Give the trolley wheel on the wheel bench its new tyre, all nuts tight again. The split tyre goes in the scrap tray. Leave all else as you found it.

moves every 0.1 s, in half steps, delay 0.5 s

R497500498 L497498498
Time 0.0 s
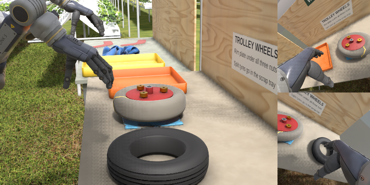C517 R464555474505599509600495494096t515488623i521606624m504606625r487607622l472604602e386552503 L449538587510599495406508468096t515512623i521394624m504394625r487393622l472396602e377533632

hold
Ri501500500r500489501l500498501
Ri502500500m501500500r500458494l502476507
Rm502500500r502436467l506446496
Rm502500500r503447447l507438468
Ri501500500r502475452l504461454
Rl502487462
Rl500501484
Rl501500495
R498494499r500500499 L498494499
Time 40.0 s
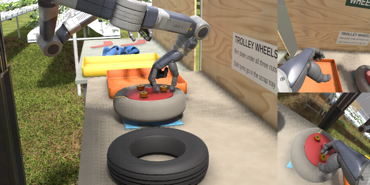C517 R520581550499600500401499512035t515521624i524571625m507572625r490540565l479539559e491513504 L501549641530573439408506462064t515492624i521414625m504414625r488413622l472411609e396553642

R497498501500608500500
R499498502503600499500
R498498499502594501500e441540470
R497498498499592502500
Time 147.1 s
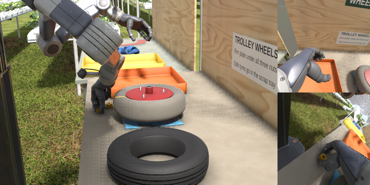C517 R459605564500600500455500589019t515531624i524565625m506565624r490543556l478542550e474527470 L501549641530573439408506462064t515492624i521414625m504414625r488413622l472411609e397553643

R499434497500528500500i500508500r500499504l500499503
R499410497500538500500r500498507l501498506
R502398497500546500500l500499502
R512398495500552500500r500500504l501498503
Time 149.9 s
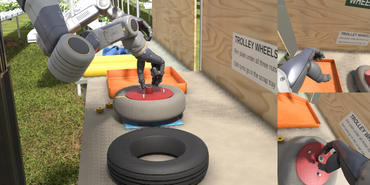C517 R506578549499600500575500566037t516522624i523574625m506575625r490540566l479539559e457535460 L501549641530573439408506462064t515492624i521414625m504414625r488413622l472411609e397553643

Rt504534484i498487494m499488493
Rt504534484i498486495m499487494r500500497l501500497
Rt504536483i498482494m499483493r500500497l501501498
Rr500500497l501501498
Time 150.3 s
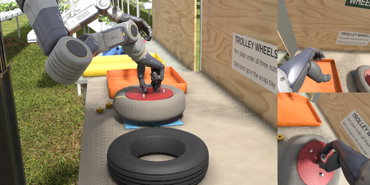C517 R506581549500600500575500566024t515527624i523567625m506567625r490540566l479540559e455537460 L501549640530573439408506462064t515492624i521414625m504414625r488413622l472411609e397553643

Rl500500498
Rr500500497l500500498
Rl500500498
R500496500
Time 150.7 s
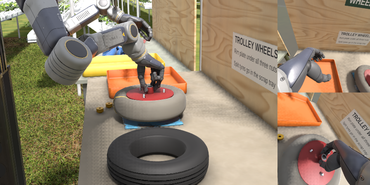C517 R506581549499600500575501566018t515531623i523565624m505565624r490540563l479539557e455537460 L501549640530573439408506462064t515492624i521414625m504414625r488413622l472411609e397553643

R500484500r500501498l500501498
R500468500
R506454494e517478491
R514446485501502498500i498482493r499501499l500501499e517472487
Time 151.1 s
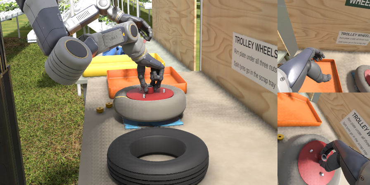C517 R506581549499600500575501566018t515531623i523564625m505564624r490540560l479540554e455537460 L501549640530573439408506462064t515492624i521414625m504414625r488413622l472411609e397553643

R535460460e504472477
R553484438501502498500e494474471
R564496427501504498500m501483492r500501499e491474469
R564498427e495474474
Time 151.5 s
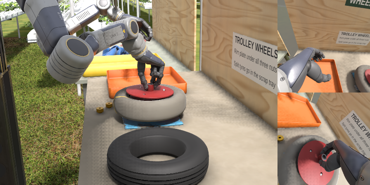C517 R506578549499600500575501566018t515532623i523564625m505564624r490541557l479541552e456536460 L501549641530573439408506462064t515492624i521414625m504414625r488413622l472411609e397553643

R562496427500502500500e498474480
R562496427498504499500e500476484
R563496428
R563498428500502500500
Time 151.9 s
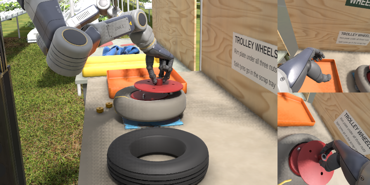C517 R516572539500600500576500565017t515532623i525564625m505564624r490542557l478542551e457530455 L501549641530573439408506462064t515492624i521414625m504414625r488413622l472411609e396553643

R562506430500504500500
R558520434
R544544449501504498500e507508511
R527570470501504498500e503522518
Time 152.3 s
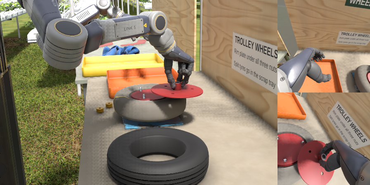C517 R530572523500600500578500563017t515532623i525564625m506565624r490542556l478542551e456525450 L501549640530573439408506462064t515492624i521414625m504414625r488413622l472411609e396553643

R511588486e500534523
R500590496498502499500e498538527
R497580501498504499500t506535483i495481492r500501500e496532526
R496564502e498524522
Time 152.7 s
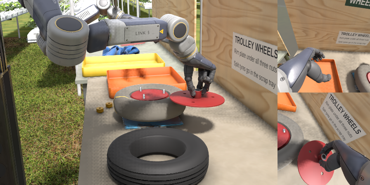C517 R543575508500600500579500561017t515532623i525564625m506565624r490542556l478542551e458523450 L501549640530573439408506462064t515492624i521414625m504414625r488413622l472411609e396553643

R497542501e501516514
R497522501e501510510
R498508499e501504505
Re501500503
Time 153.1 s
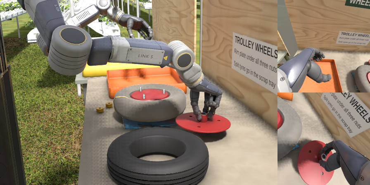C517 R546594505500600500580500560017t515532623i525564625m506565624r490542556l478542551e457529454 L501549640530573439408506462064t515492624i521414625m504414625r488413622l472411609e396553643

hold
hold
hold
Le485484526
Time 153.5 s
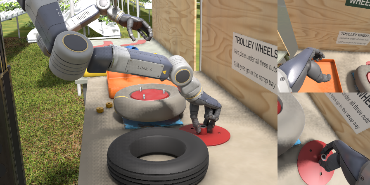C517 R546603505501600500581500559018t517531623i523564625m506564624r490543556l478542551e457533458 L501548640530573439408506462064t515492624i521414625m504414625r488413622l472411609e396553643

Le470466547
Le465456556
Rt503535483 Le466450557
Le471444557
Le474438556
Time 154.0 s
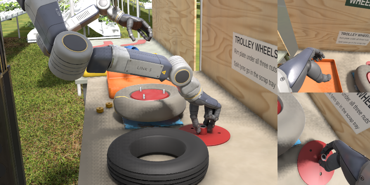C517 R546603505501600500581499559018t517531623i523564625m506564624r490543556l478542551e457533458 L501549641530573439408506462064t515492624i521414625m504414625r488413622l472411609e396553643

Le479434555
Le483430553
Le488426548
Le494422545
